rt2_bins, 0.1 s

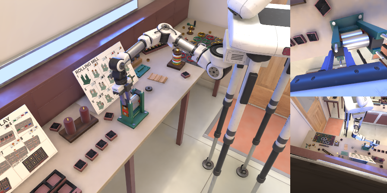R 703 192 175, -18 8 -98, -37 -93 0, 30. Base. Camera 380 1172 1110, 16 -73 -66, -98 -22 0

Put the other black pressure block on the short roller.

0 128 128 127 128 128 128 254 128 128 128
